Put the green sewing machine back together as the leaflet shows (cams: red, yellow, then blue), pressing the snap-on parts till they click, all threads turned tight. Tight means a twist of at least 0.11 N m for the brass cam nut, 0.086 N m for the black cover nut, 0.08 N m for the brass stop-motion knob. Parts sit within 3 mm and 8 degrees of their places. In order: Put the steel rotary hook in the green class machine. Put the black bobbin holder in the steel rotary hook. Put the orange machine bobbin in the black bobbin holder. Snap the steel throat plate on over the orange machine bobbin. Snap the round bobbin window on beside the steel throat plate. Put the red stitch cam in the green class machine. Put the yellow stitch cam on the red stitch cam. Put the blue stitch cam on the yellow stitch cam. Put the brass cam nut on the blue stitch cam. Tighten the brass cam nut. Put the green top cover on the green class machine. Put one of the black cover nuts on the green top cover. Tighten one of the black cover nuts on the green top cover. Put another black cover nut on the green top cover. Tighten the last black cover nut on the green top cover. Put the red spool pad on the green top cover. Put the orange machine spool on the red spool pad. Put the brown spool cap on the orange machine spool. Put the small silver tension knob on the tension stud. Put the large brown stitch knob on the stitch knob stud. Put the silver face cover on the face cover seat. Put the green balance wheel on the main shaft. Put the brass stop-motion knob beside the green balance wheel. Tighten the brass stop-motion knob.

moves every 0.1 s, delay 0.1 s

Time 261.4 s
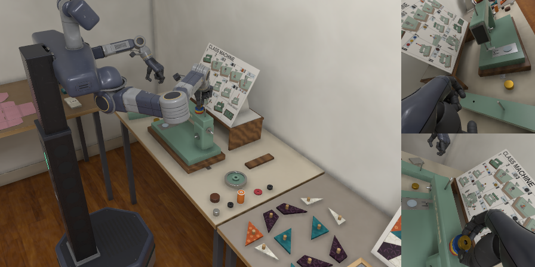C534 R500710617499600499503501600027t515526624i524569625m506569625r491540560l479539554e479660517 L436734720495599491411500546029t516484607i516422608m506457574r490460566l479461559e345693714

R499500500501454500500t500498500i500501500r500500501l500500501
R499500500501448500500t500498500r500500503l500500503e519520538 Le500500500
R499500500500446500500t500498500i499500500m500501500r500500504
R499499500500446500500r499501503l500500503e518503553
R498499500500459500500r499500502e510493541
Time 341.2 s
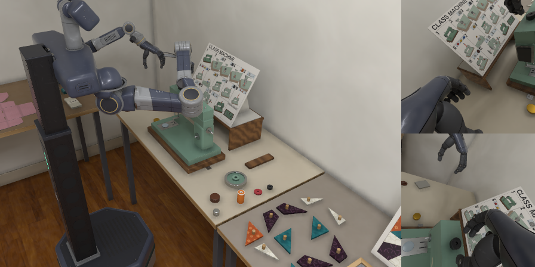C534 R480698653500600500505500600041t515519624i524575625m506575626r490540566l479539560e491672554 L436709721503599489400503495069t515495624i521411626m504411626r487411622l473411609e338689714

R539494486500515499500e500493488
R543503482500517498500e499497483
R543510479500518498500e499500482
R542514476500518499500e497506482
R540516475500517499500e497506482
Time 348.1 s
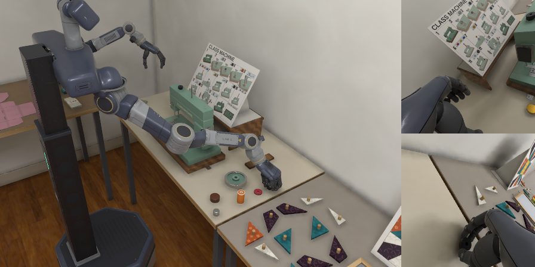C534 R576773550500600500589500455017t515530624i524562625m507564625r490540564l479540558e481700533 L436709720503599489400503495069t515495624i521411626m504411626r487411622l473411609e338689714

Rm499490496r500500497l500500498
Rl500500498
Rr500500497l500500498
Ri498491497r500500497l501501498
R499497499
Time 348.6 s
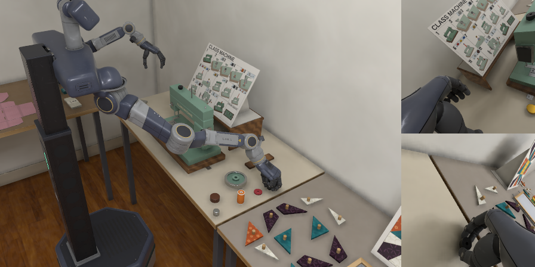C534 R576773550500600500589500455016t515531624i524562625m505563625r490540560l479540555e481700533 L436709720503599489400503495069t515495624i521411626m504411626r487411622l473411609e338689714

R499493499r500501498l500501498
R498486500500498500500e502492494
R497480501500495501500
R495476504500491502500t501518494r499501499l500501498
R491474508500488503500
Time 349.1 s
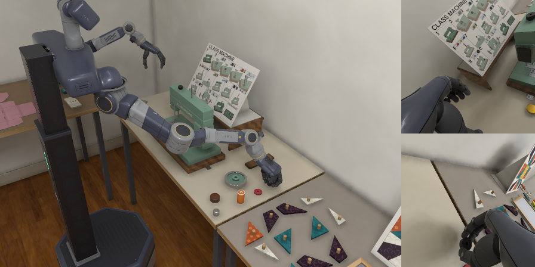C534 R575765551498600500592502462017t515531624i523562625m505563625r490541557l479541552e480697528 L436709720503599489400503495069t515495624i521411626m504411626r487411622l473411609e338689714

R487475512501485503500
R484477515501483503500r500501499
R481480517501482503500
R479482519502482503500e494495486
R478484520502482503500e495495488
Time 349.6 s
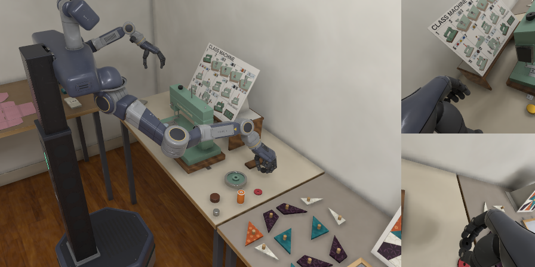C534 R567754558494600500599506489017t515531624i523562625m505563625r490542556l478542551e477695520 L436709720503599489400503495069t515495624i521411626m504411626r487411622l473411609e338689714

R478485521502482502500e495496490
R478484521502482502500
R478484521502482502500
R478484522502482502500
R478483522502482502500
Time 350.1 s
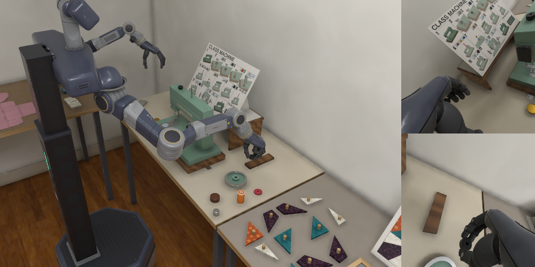C534 R554745571490599500596510528017t515531624i523562625m505563625r490542556l478542551e473693514 L436709720503599489400503495069t515495624i521411626m504411626r487411622l473411609e338689714

R478482522503482501500
R478482521503482501500e501495498
R478482521502482501500e502494499
R479480522502482501500e503494501
R479479522503482500500
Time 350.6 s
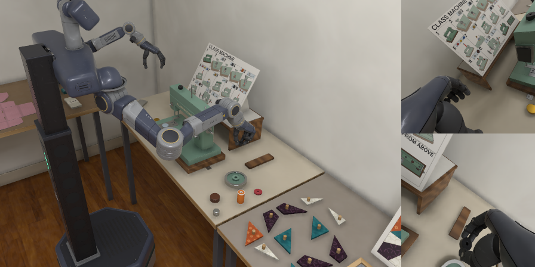C534 R543736583488599500582510556017t515531624i523562625m505563625r490542556l478542551e473691512 L436709720503599489400503495069t515495624i521411626m504411626r487411622l473411609e338689714

R479479521502482500500
R479478521502482500500
R479477522502482499500
R479476521502483499500
R479475520502483499500e508490507
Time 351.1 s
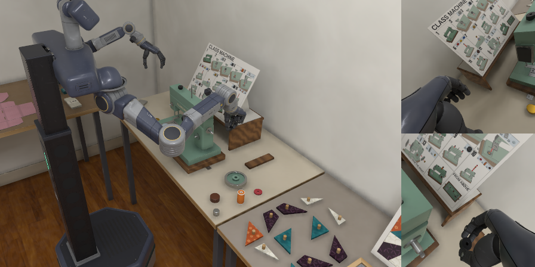C534 R531722596490599500555506583017t515531624i523562625m505563625r490542556l478542551e476688515 L436709720503599489400503495069t515495624i521411626m504411626r487411622l473411609e338689714

R480474519502482498500t500518494r500501500e508488507
R479473518502482498500
R479472517502482498500
R479472516501482498500
R477473513501482497500
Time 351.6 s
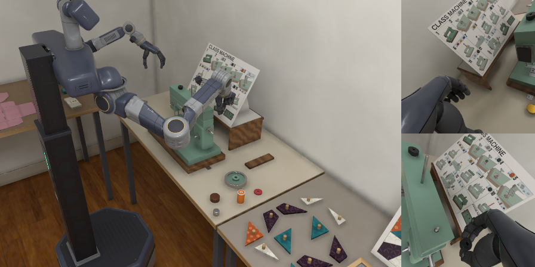C534 R521709605494600500527502596016t513531624i523562625m505564625r490543556l478542551e479683518 L436709720503599489400503495069t515495624i521411626m504411626r487411622l473411609e338689714

R474476509501483497500
R474483503500485497500e502492501
R475491498500487497500
R480497495500491498500
R487502494500495499500
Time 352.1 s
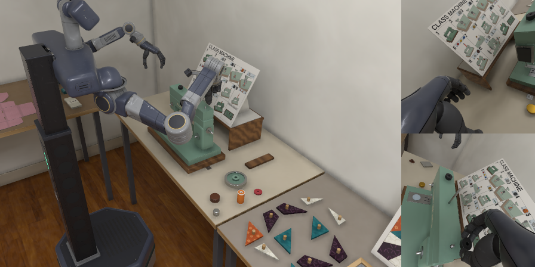C534 R508700608500600500499500600016t513531624i523562625m505564625r490543556l478542551e481680519 L436709720503599489400503495069t515495624i521411626m504411626r487411622l473411609e338689714

R493502496
R497501498500499501500
hold
Rt503518494
hold
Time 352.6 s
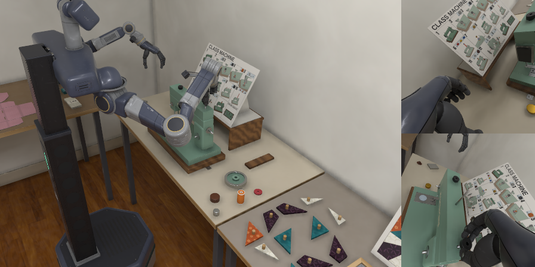C534 R506701607500600500495500600016t513531624i523562625m505564625r490543556l478542551e480681518 L436709720503599489400503495069t515495624i521411626m504411626r487411622l473411609e338689714

R499500499
R498501499501500500500
R498503499
R498505499
R498506499
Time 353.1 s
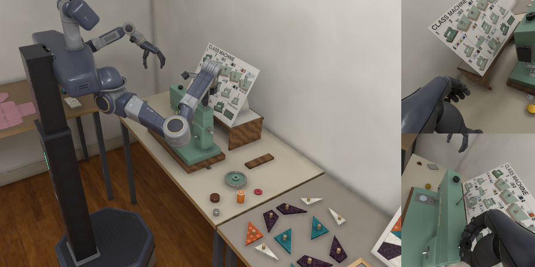C534 R505702607500600500495500600016t514531624i523562625m505563625r490543556l478542551e479683518 L436709720503599489400503495069t515495624i521411626m504411626r487411622l473411609e338689714

R499506499
R499504499
R499503499
hold
hold
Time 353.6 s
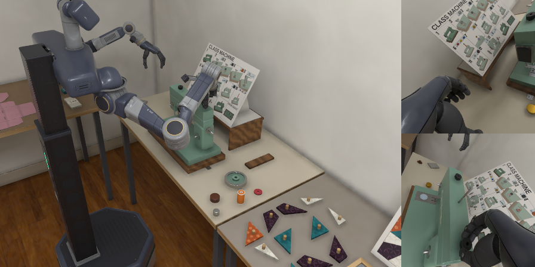C534 R505704607500600500495500600016t514531624i523562625m505563625r490543556l478542551e479684517 L436709720503599489400503495069t515495624i521411626m504411626r487411622l473411609e338689714

R499499500500521500500e495493490
R499500500500542500500
R498500499500548500500
R498499499500548500500e503499505
R499499499500548500500
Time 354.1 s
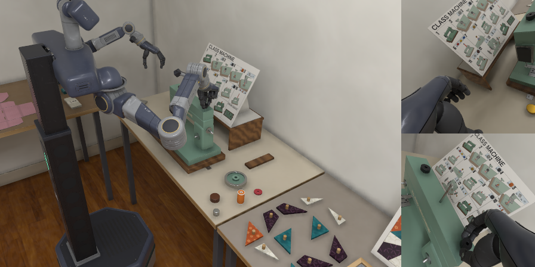C534 R505704607500600500551500586016t514532624i524562625m505564625r490543556l478542551e476680512 L436709720503599489400503495069t515495624i521411626m504411626r487411622l473411609e338689714

R499500499500549500500
R499499499500542500500t502510497i499494498m501493497
R499499499500523500500t500502500i500499500m500499500
Rt499499500i500501500m500501500
Rt500498500i500502500m499502500
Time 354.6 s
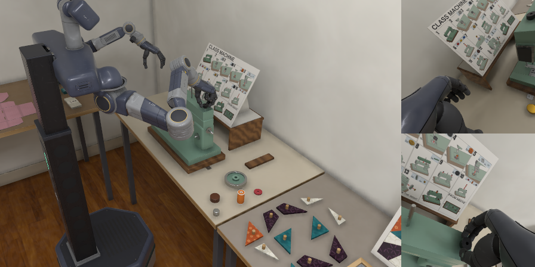C534 R505704607500600501593500536018t514530624i524563625m506565626r490543556l478542551e482676521 L436709721503599489400503495069t515495624i521411626m504411626r487411622l473411609e338689714

Rt500497500i500503500m500503500
Rt500494500i500506500m500505500r500499501l500499501
Rt501495500i499506500r500498504
Rt501496501i500504500m501503500r500499503l501498505
R499499499r500499507l500499503
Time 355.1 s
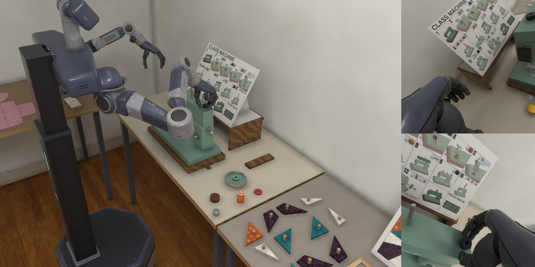C534 R505704607500600500593500536031t514525624i524570625m505571626r490541558l478541552e482676521 L436709720503599489400503495069t515495624i521411626m504411626r487411622l473411609e338689714

Rt501499500l500499503
R502499502l500499504
R508500511500499500500r500500502l501499504
R513500516500498500500t500499500r500500502l501500504
R515499513500497500500
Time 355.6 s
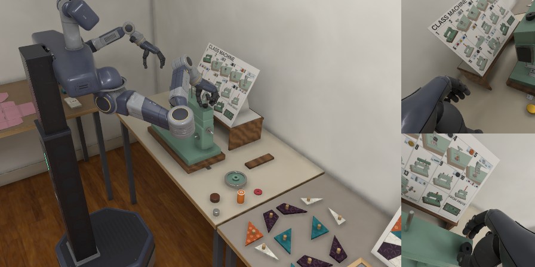C534 R507704610499600500593500537035t515521624i524571625m506571626r490541565l479539558e483676523 L436709720503599489400503495069t515495624i521411626m504411626r487411622l473411609e338689714

R516499506500497499500t499504500l500500501
R516500497500497499500t498506500
R512500489t496506499
R506500483500498500500t493505499
R497500482500497500500t492500500
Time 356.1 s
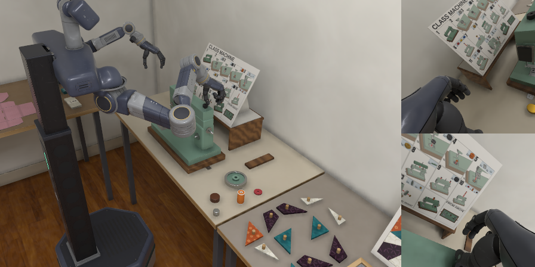C534 R515704611500600500591500541029t519527624i524571625m506571626r490541566l479539560e484676525 L436709721503599489400503495069t515495624i521411626m504411626r487411622l473411609e338689714

R488501485500497500500t493496501e493501487
R483501492500497500500t496492501
R481500501500497500500t500490501
R484500509500497500500t503491501
R491500515500497500500t506494501
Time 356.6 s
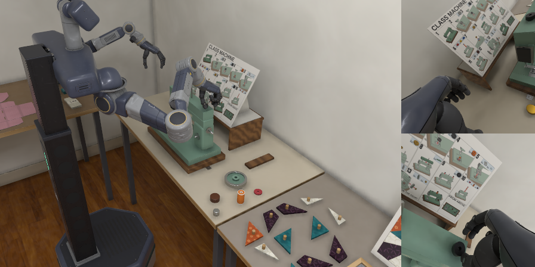C534 R509704607500600500589500546033t508523624i524571625m506571626r490541566l479539560e481677520 L436709720503599489400503495069t515495624i521411626m504411626r487411622l473411609e338689714

R500500516500497500500t507499501
R508500513500497500500t507503500
R514499507500497500500t505507500
R516499499t502510499
R513500491501498499500t498510499
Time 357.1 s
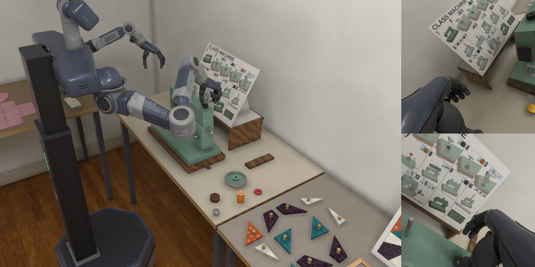C534 R512704614500600499586501551039t520517625i524571625m506571626r490541566l479539560e484677525 L436709721503599489400503495069t515495624i521411626m504411626r487411622l473411609e338689714

R507500485500497499500t494508499e493501485
R499500482500497500500t491503500
R490500483500497500500t492498500
R484501489500497500500t494493501
R481501498500497500500t498489502
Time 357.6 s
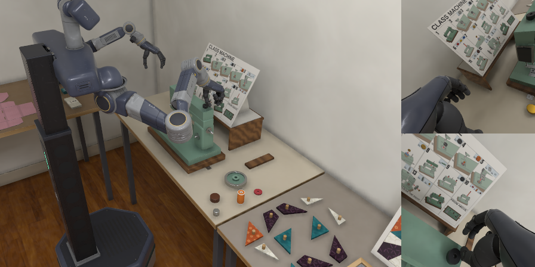C534 R513704607500600500584500554022t512534622i524571625m506571626r490541566l479539560e481678519 L436709720503599489400503495069t515495624i521411626m504411626r487411622l473411609e338689714

R483501507500497500500t501487502
R488500514500497501500t506490502
R496500517500497501500t508496501
R506500515500497500500t508501501
R513500510500497499500t506506500
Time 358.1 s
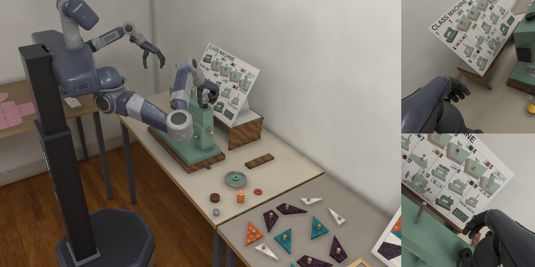C534 R508705612500600499581501559042t514514625i524571625m506571626r490541566l479539560e482678521 L436709720503599489400503495069t515495624i521411626m504411626r487411622l473411609e338689714

R515500501500497499500t502509500
R514500493501498500500t499510499e497501494
R509500485501498500500t494508499e494501489
R502500481500497500500t492504499
R492500482500497500500t491498500
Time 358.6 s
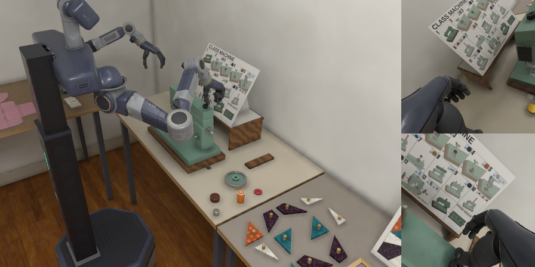C534 R514704611500600500577500563024t519532623i524571625m506571626r490541566l479539560e481679520 L436709721503599489400503495069t515495624i521411626m504411626r487411622l473411609e338689714

R485501487500497500500t493493501
R481501496500497500500t497488502
R482501505500497500500t501487503
R487500513500497500500t505490502
R494500516500497500500t508496501
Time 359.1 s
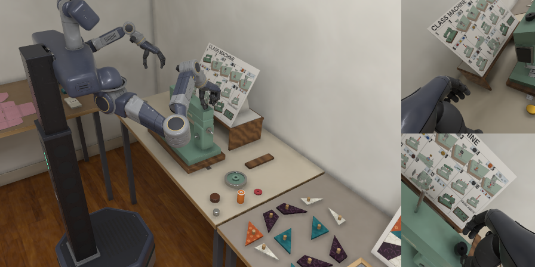C534 R508705610500600500574500567039t508517625i524571625m506571626r490541566l479539560e480680518 L436709720503599489400503495069t515495624i521411626m504411626r487411622l473411609e338689714

R504500516500497500500t508502500
R511500512500497500500t506506500e506496510
R515499504500498500500t502510499
R515499495500498500500t498511499
R510500486500497500500t494508499
